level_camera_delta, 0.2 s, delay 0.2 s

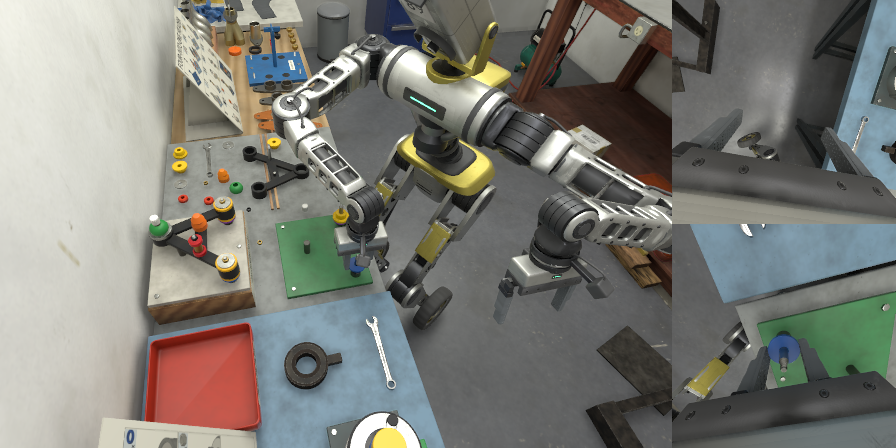R 76 774 510, 0 100 0, -98 0 -22, 41. L 374 628 318, 6 97 -25, -97 0 -23, 110. Base. Camera 836, 3 78 63, 100 -3 0

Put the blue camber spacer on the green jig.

R500520500500500500490 B500500500
